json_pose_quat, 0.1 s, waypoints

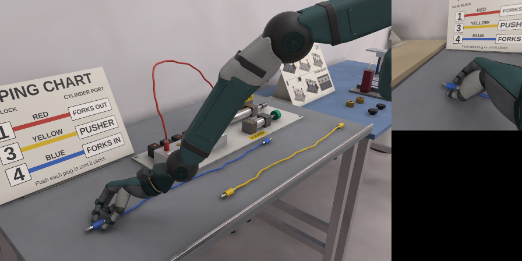R 588 502 863, 4 72 -70, 100 -5 0, 12, tips 16 27 125, 16 66 126, 6 43 74. Base. Camera -40 862 1403, 61 -68 -41, -74 -67 1
{"arm": {"position": [0.588, 0.502, 0.863], "rotation": [0.269, -0.668, -0.634, -0.282], "gripper": 0.012, "thumb": [0.016, 0.027, 0.125], "index": [0.016, 0.066, 0.126], "middle": [0.006, 0.043, 0.074]}, "base": [0.000, 0.000, 0.000]}

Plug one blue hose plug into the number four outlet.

{"arm": {"position": [0.587, 0.501, 0.860], "rotation": [0.270, -0.669, -0.634, -0.279], "gripper": 0.000, "thumb": [0.015, 0.036, 0.125], "index": [0.016, 0.056, 0.126]}}
